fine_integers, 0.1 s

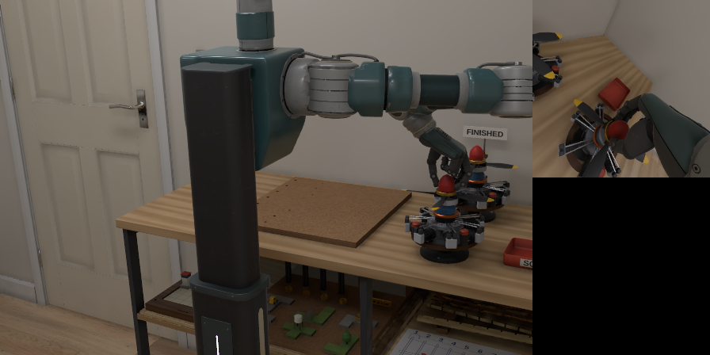R 412 -293 182, 1 2 -100, 17 -99 -2, 30, tips 16 22 124, 24 65 125, 7 68 125, -10 43 56, -22 42 51. Base. Camera -1103 -711 695, 82 49 -30, 50 -86 -5
41171,-29323,18159,-31129,-2639,-210,2992,1579,2183,12427,2417,6509,12523,655,6840,12479,-1048,4294,5580,-2188,4198,5055,0,0,0

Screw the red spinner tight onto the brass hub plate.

40905,-29475,18233,-31227,-86,41,1486,1449,3872,12069,2226,5777,12318,567,6164,12231,-1061,4257,5596,-2138,4183,5114,-2,-7,-5
